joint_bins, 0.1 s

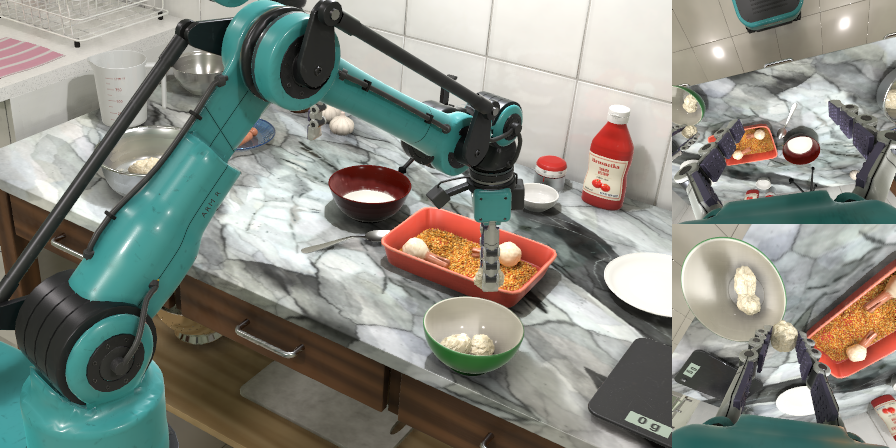R joints 13 46 122 -2 84 46, 674 -332 117, 9 -6 -99, 85 53 5, 35. L joints -17 28 103 0 90 17, 595 11 285, 0 0 -100, 0 100 0, 116. Torso joints 155. Camera -466 -822 890, 72 49 -50, 58 -82 3

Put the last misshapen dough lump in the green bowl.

132 120 136 128 128 124 78 128 128 128 128 128 128 255 128
